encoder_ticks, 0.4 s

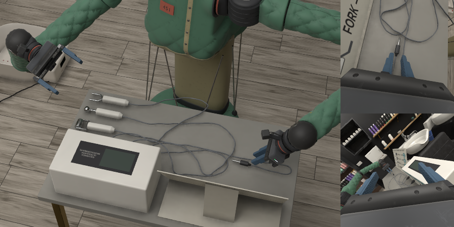R joints 45 33 -16 117 -80 64 3, 717 -110 330, 20 97 -12, 88 -23 -42, 110. L joints 78 95 -85 120 -59 64 -66, 551 489 52, 10 -59 -80, -99 -16 0, 21. Torso joints 526. Camera 1683 737 1595, -58 -29 -76, -44 90 -1
2564,2421,1865,3378,1142,2780,2084,110,2936,3133,1080,3413,1372,2779,1301,21,526

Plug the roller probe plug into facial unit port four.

2564,2422,1865,3378,1142,2780,2085,110,2910,3105,1067,3426,1341,2736,1322,21,526
